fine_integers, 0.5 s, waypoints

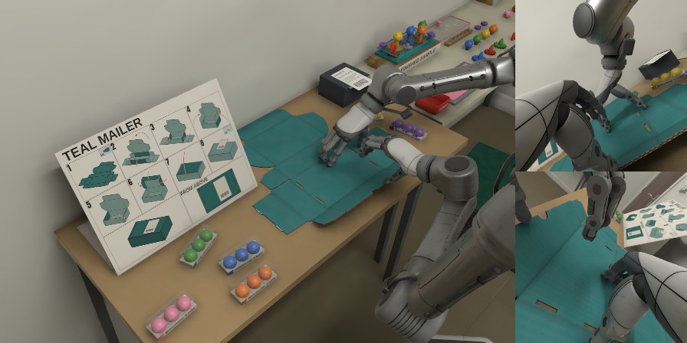R 617 -59 14, 13 1 -99, 13 99 3, 104, tips 8 -13 132, 23 111 135, 5 111 134, -11 113 131. L 496 -36 76, 58 1 -82, -82 -1 -58, 72, tips 10 -1 134, 25 -89 136, 6 -89 135, -11 -91 131. Base. Camera -4 819 916, 55 -49 -68, -66 -75 0
61727,-5883,1419,1922,30034,325,10370,838,-1305,13177,2322,11081,13533,476,11116,13387,-1125,11335,13097,49606,-3624,7629,-18756,18587,-5808,7234,1048,-83,13353,2467,-8926,13556,630,-8947,13514,-1108,-9058,13140,0,0,0

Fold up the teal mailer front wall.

61431,-6229,-869,1844,30292,128,10370,835,-922,13283,2485,11099,13543,688,11140,13520,-1130,11322,13101,48975,-3648,7994,-18700,18365,-5940,4227,1534,-2789,13244,2462,-9001,13550,632,-8956,13513,-1111,-9041,13138,0,-9,-2
